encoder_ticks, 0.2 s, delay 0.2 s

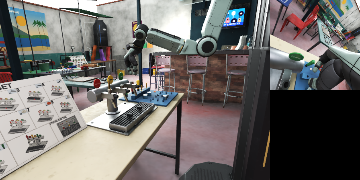R joints -11 9 103 -32 -89 36, 593 -5 1003, -10 -14 -98, 82 -57 0, 10, tips 19 36 149, 21 77 150, 8 53 89, -14 48 80. Torso joints 824. Base. Camera 261 948 1149, 31 -92 -25, -95 -31 -4
1924,2149,3216,1685,1032,2461,10,19,36,149,21,77,150,8,53,89,-14,48,80,824,0,0,2048

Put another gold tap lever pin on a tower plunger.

2066,2126,3173,1738,1160,2369,10,19,36,149,21,77,150,8,53,89,-14,49,81,824,0,0,2048
